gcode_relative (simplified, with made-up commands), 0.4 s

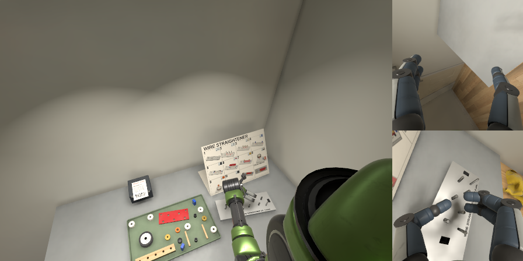R 424 -572 870, -32 -67 -67, -88 -5 47, 20, tips 0 -19 129, 12 18 130, -12 18 130. L 401 277 1037, 73 12 -67, -66 -12 -74, 126, tips 0 75 145, 12 -74 147, -12 -74 147. Base. Camera 105 -44 1771, 67 -39 -63, -51 -86 0

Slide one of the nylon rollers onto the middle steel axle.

T1 G91 G1 X0.3 Y-0.7 Z13.5 A22.1 B-10.1 C-2.0 S20.3
T2 G91 G1 X0.4 Y-0.1 Z-0.1
